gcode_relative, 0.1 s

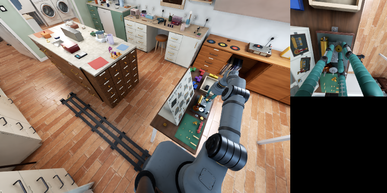R 731 10 63, 0 0 -100, 73 -68 0, 34. Base. Camera -1 210 823, 47 32 -82, 57 -82 0

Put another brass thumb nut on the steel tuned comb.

G91 G1 X-0.1 Y0.1 Z0.9
